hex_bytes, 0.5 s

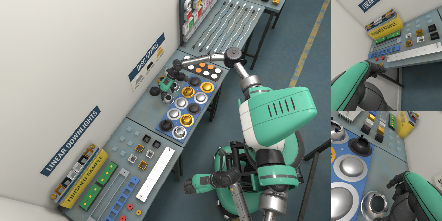R -73 1262 835, 0 100 0, -75 0 -66, 48, tips 15 3 124, 15 90 126, 7 44 74, -10 41 66, -21 39 60. L 80 1081 229, 0 100 0, 100 0 -2, 96, tips 15 12 123, 21 -106 124, 4 -106 125, -13 -107 122, -28 -104 102. Base. Camera 1318, -6 87 49, 100 7 0

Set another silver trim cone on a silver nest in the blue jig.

8057FC98B8008008008958018278008007DE800800800800800800800800800800800800800800800800000800800800800800800800800800800800800800800800800800800
